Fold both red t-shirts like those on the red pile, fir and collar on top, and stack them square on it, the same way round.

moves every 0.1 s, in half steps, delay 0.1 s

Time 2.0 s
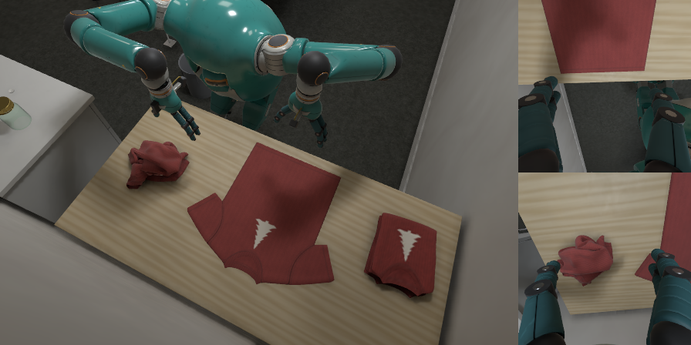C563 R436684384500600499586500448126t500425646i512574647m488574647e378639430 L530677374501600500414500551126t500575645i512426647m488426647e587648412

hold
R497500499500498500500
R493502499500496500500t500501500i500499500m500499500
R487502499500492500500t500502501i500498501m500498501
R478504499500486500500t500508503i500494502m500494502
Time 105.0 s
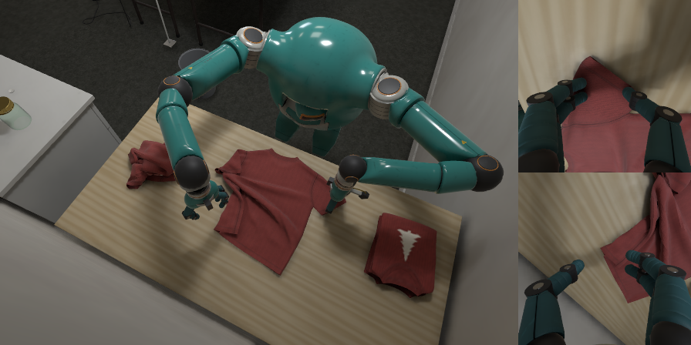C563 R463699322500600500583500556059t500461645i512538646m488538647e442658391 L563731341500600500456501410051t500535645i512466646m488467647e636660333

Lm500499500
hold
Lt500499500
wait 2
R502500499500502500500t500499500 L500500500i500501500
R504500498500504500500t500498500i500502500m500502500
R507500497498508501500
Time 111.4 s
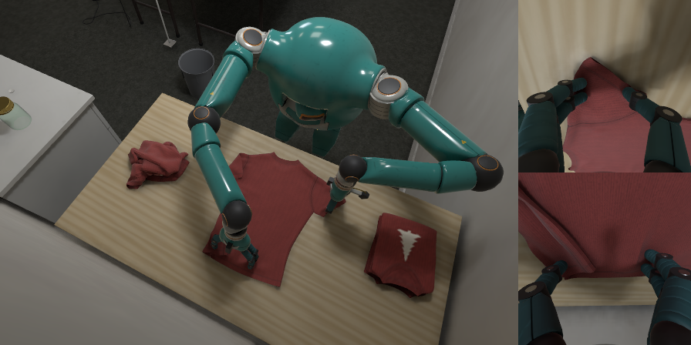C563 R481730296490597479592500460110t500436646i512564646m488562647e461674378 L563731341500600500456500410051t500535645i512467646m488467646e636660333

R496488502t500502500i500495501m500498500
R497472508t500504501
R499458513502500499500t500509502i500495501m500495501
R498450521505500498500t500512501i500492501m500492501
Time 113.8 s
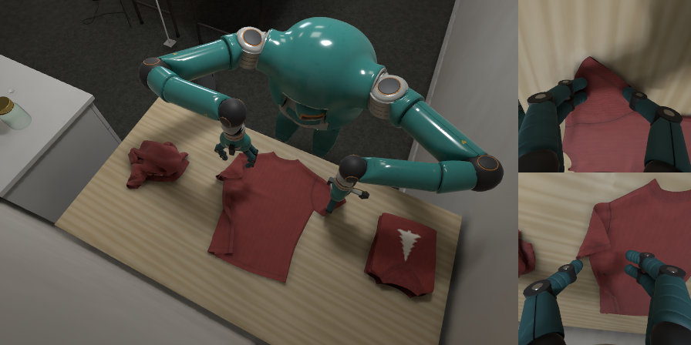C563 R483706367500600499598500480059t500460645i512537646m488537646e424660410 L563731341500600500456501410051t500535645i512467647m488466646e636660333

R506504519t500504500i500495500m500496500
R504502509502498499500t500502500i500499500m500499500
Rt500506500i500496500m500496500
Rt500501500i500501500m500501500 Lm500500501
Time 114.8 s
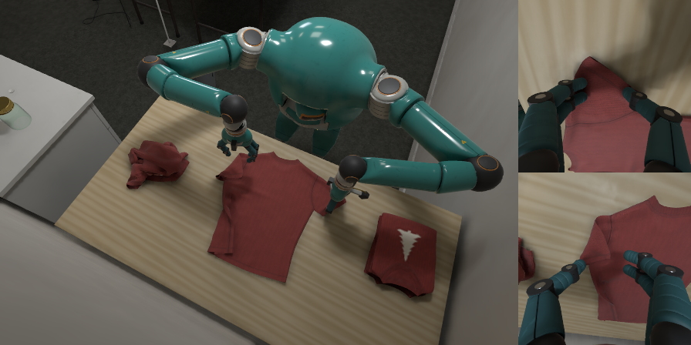C563 R484707371500600500598500483054t500464645i512535647m488535646e423661412 L563731341500600501456501410051t500535645i512467647m488467647e636660332

R490524493500488500500t500504500i500497500m500498500
R488530492500484500500t500503500i500497500m500497500
R489536494500482500500t500503500m500498500
R490538493498482501500t500506498i500495499m500495499
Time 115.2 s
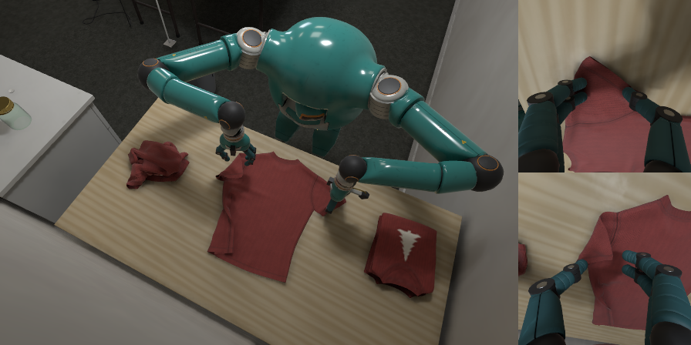C563 R482713369500600500600500492048t500467646i512532647m488533646e422664413 L563731341500600501456501410051t500534645i512467647m488467647e636660333

R494538496498482501500t500501500i500499500m500499500
R497538497500482500500t500504500i500497500m500497500
R499536498t500500501
R500534500t500503500i500497500 Lm500501500
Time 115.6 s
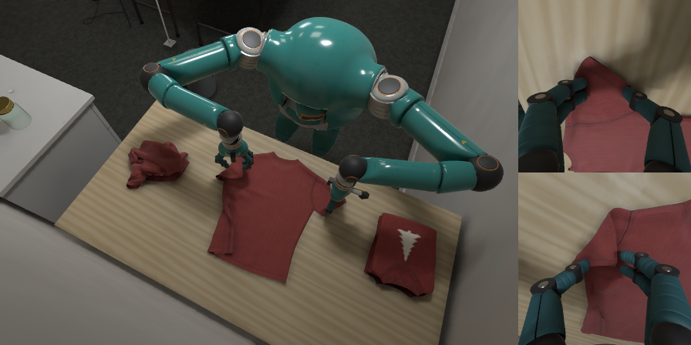C563 R480721368500600500600500506042t500470645i512530646m488530646e422669413 L563731341500600501456501410051t500534645i512467647m488467647e636660333

R500530500t500499500i500500501
R500524500
R500514500t500499500
R500508500i500500499
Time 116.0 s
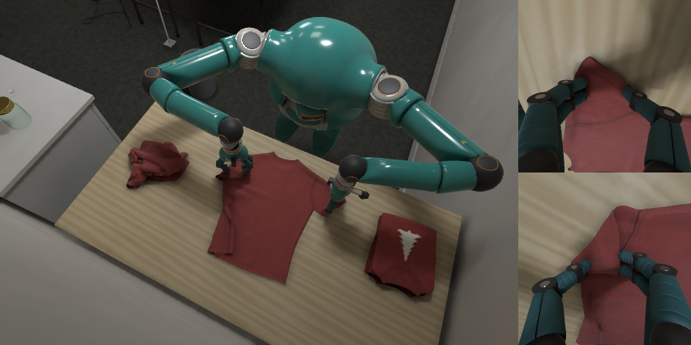C563 R480728368500600500600500507040t500471645i512528647m488528646e421672414 L563731341500600501456501410051t500534645i512467647m488467647e636660333

Ri500499499
R500502500
hold
hold
Rt500502500i500498500m500498500
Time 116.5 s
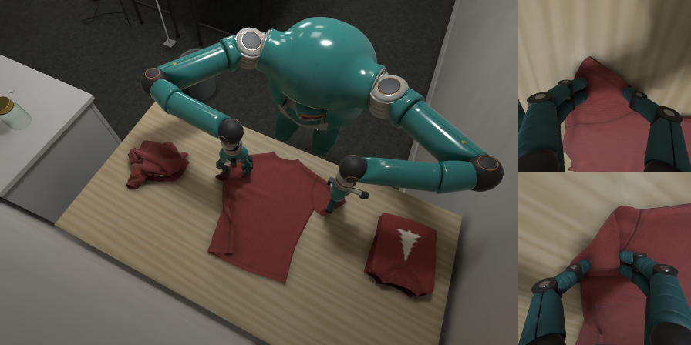C563 R480729368500600500600500507040t500471645i512528646m488528646e421673414 L563731341500600501456501410051t500535645i512467647m488467647e636660333

Rt500504499
Rt500508498i500494499m500495499
Rt500511497i500492498m500492498
Rt500509498i500492499
R499500498t500507499i500494499m500494499
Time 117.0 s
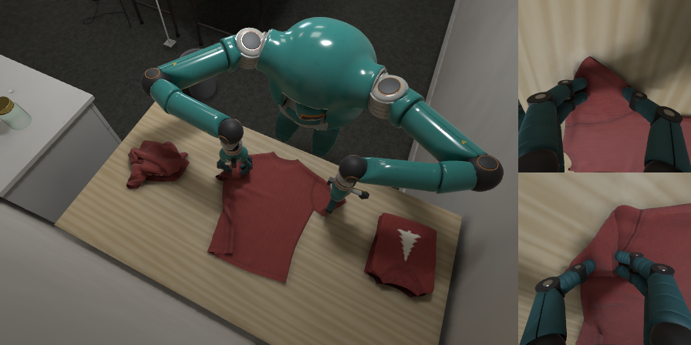C563 R480729368500600500600500507024t500480643i512521645m488522645e421673414 L563731341500600501456501410051t500535645i512467647m488467647e636660333

R497500499i500495500m500495500
Rt500503500
Rt500500501m500498501
hold
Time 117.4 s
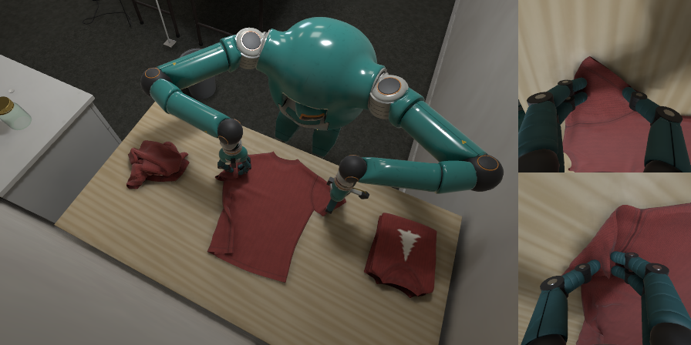C563 R480729368500600500600500507014t500485643i512515645m488516645e421673414 L563731341500600501456501410051t500535645i512467647m488467647e636660333

Ri500500501m500500501
R497500499
Rt500502500i500498500m500498500
Lm500500499
Rt500503499i500497499m500497499
R498500501t500506499i500495499m500495499
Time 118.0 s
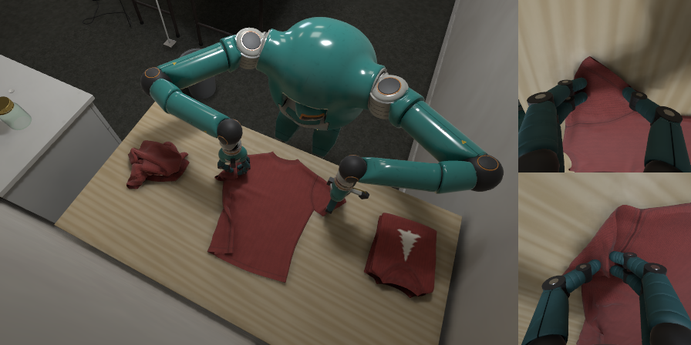C563 R479729368500600500600500507011t500486643i512514645m488515645e421673414 L563731341500600501456501410051t500534645i512467647m488467646e636660333

Ri500495499m500495499
R497500499t500505499i500495499m500495499 Lt500500501m500500501
Rt500504499i500496499m500496499
Rt500504499i500496499m500496499
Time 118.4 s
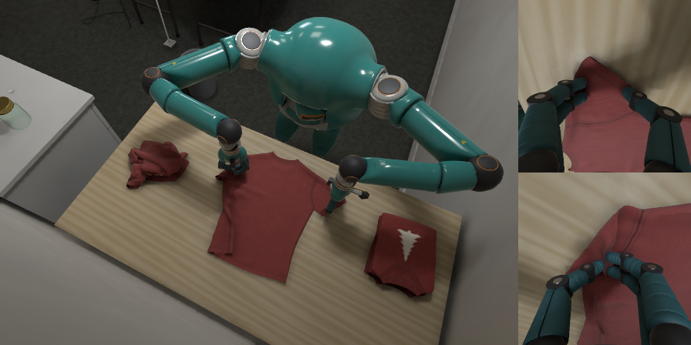C563 R479729368500600500600500507000t500492642i512509644m488510644e421673414 L563731341500600500456501410051t500534645i512467647m488467646e636660333

hold
R498500501t500503499i500497500m500497500
Rt500503499
R497500499t500504499i500497499m500497499
Ri500496499m500497499
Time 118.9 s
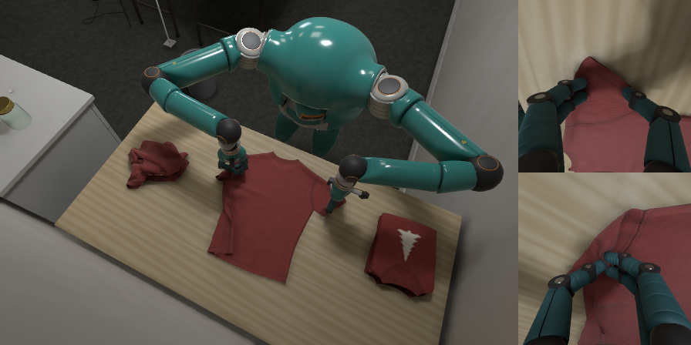C563 R479729368500600500600500507000t500494642i512507645m488507644e421673415 L563731341500600500456500410051t500534646i512467647m488467647e636660333

hold
Rt500505498m500496499
hold
Ri500495498
Lt500500499
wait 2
R502496499500498500500
R502488499500496500500
R506476499500494500500
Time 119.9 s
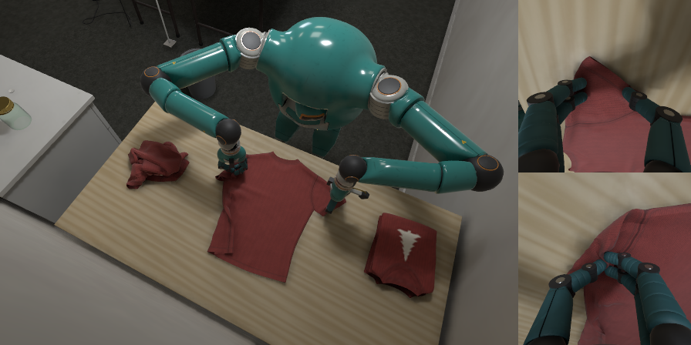C563 R479728368500600500600500508000t500494643i512507645m488507645e421672414 L563731341500600501456501410051t500534645i512467647m488467647e636660333

R508468499500494500500e504478494
R510466498500492500500
R507466497500492500500
R505474498500494500500
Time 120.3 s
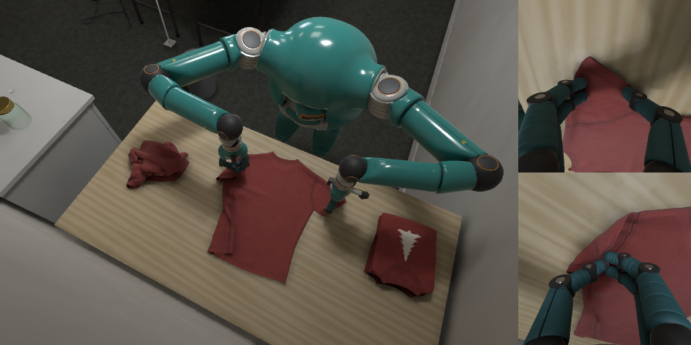C563 R480721368500600500599500513000t500494643i512507645m488507645e422668413 L563731341500600501456501410051t500534645i512467647m488467647e636660333

R504484498500496500500
R504492500
R502498499
hold
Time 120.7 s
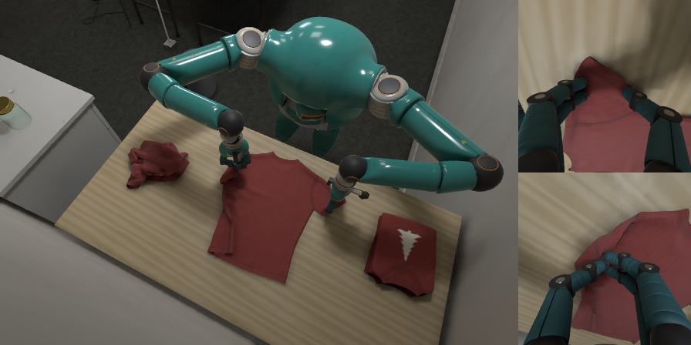C563 R481718367500600500599500516000t500494643i512507645m488507645e422667412 L563731341500600501456501410051t500534645i512467647m488467647e636660333

hold
R503496501500498500500 Li500500501
R507488501500496500500
R515478500500492500500
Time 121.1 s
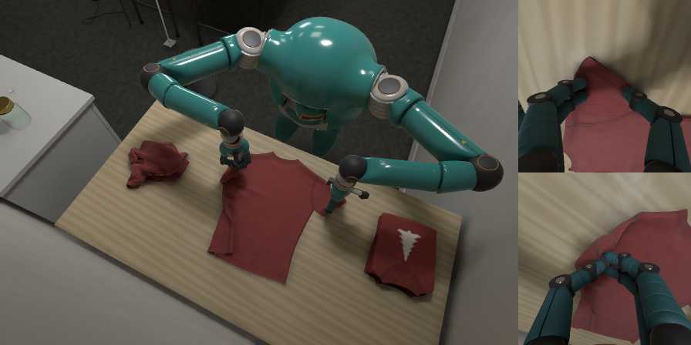C563 R482717368500600500599500517000t500494643i512507645m488507645e422667412 L563731341500600501456501410050t500534645i512467647m488467647e636660333

R523472498500490500500 Lt500500501
R530470498500488500500 Li500500499
R535472495500486500500
R539480494502484499500
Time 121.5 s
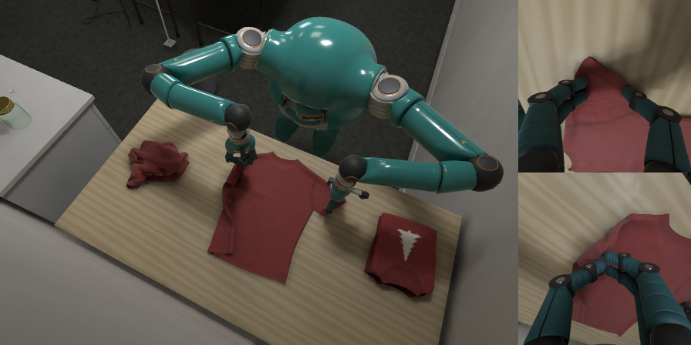C563 R488710367500600500597500526000t500494643i512507645m488507645e426664407 L563731341500600501456501410050t500534646i512467646m488467647e636660332

R542488490502484499500
R547492488500486500500 Lm500499500
R549494487500486500500 Li500499501
R550496484500486500500
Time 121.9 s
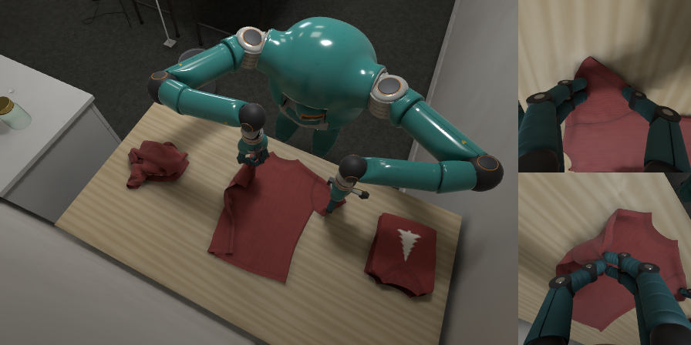C563 R497708365500600500593500536000t500494643i512507645m488507645e431664400 L563731341500600500456500410050t500534646i512467646m488467647e636660333

R548498485500486500500e537494464
R546502486500486500500e536496467
R544508485497488499500e535498471 Lt500501499
R544518485499490498500
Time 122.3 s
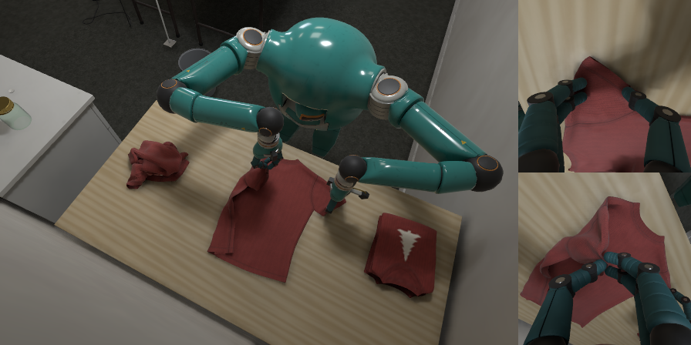C563 R507709362500600501589500546000t500494643i512507645m488507645e440663392 L563731341500600500456501410050t500534646i512467647m488467646e636660332

R542526486499492498500
R539536489500492500500 Lm500501500
R536534488500490500500 Lt500499501
R532536488500490500500
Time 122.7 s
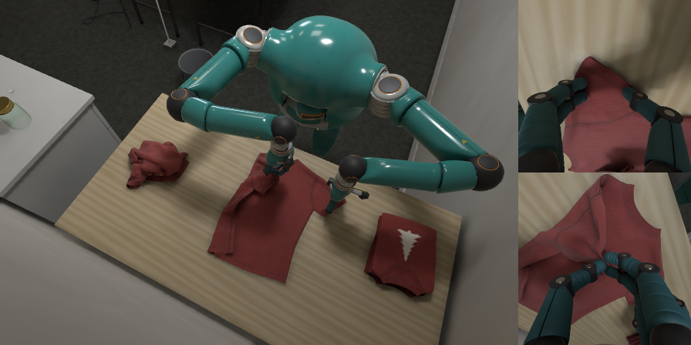C563 R516714359500600500586500552000t500494643i512507645m488507645e447665387 L563731341501600501456501410051t500535645i512467647m488467646e636659332

R526538490500492500500
R523536492500494500500 Lm500500501
R518534492500496500500
R511524495500496500500
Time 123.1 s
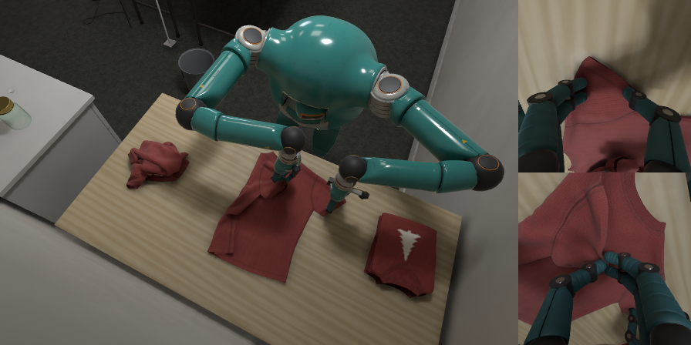C563 R522722357500600501583500556000t500494643i512507645m488507645e452670383 L563731341500600500456501410051t500534646i512467647m488467647e636659332

R505516498
hold
R500502500 Lm500499500
hold
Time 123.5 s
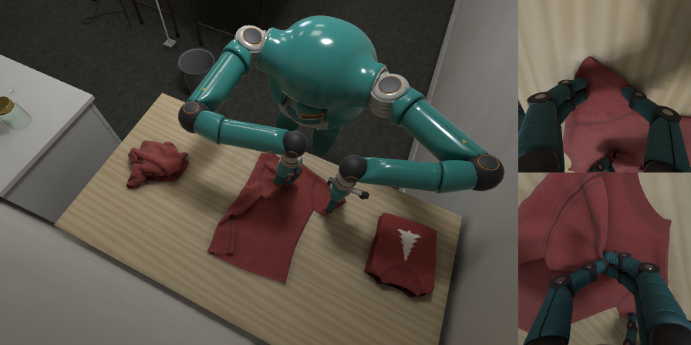C563 R523725357500600501582500558000t500494643i512507645m488507645e454673382 L563731341500600500456501410050t500534646i512467647m488467647e636659333

hold
R503510497
R505520496t500505498 Lt500500499
R505516496t500503499i500497499m500498499 Li500500499
R504506498t500496501i500502501m500503501
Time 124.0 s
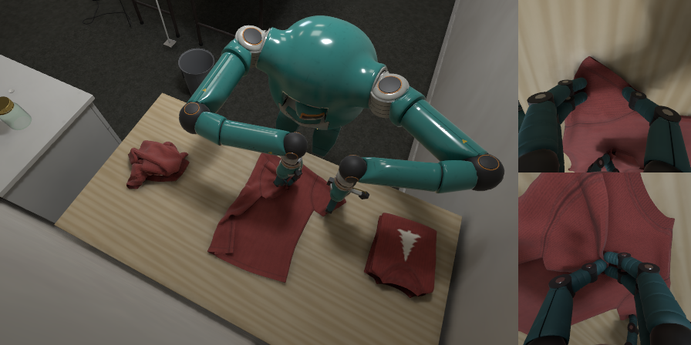C563 R524728356500600500582500557000t500494643i512507645m488507645e454674382 L563731341500600500456501410051t500534646i512467647m488467647e636659333

Rt500493503i500505502m500506502
Rt500492503i500506502m500506502
Rm500504501 Lt500500501i500500501m500499500
Rt500495500i500505500m500504500
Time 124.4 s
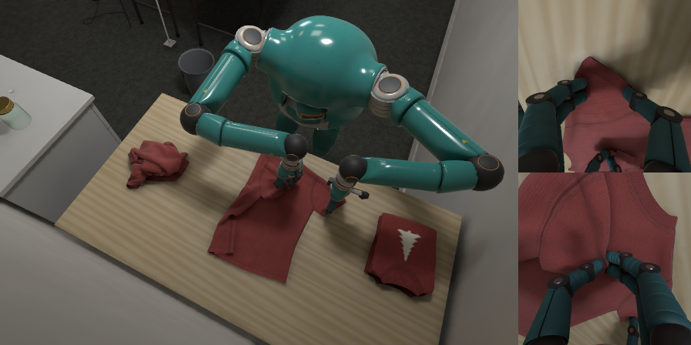C563 R524728356500600501582500557006t500488645i512511647m488511646e455674382 L563731341500600501456501410051t500534645i512467646m488467647e636659333

Rm500503500
hold
hold
Rt500497500i500503500m500503500
